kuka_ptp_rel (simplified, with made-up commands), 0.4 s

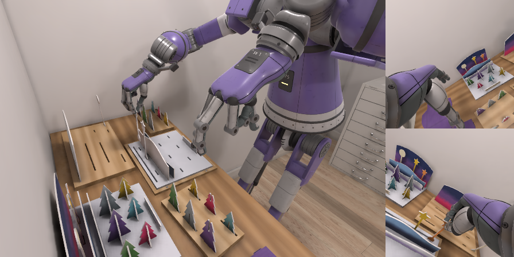R joints 40 62 -36 123 33 -68 51, 464 -260 982, 10 0 -100, 100 -1 10, 0, tips 15 41 124, 24 54 125, 7 54 125, -11 43 55. L joints 118 63 -95 125 66 -75 66, 462 202 1136, 0 0 -100, -100 0 0, 96, tips 15 12 123, 23 -106 124, 6 -106 125, -10 -41 66. Torso joints 507. Base. Camera 688 436 1337, -47 -71 -52, -84 54 3

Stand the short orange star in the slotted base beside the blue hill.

R: PTP_REL {A1 -2.62, A2 0.96, A3 0.13, A4 -0.50, A5 -1.58, A6 4.72, A7 -0.04}
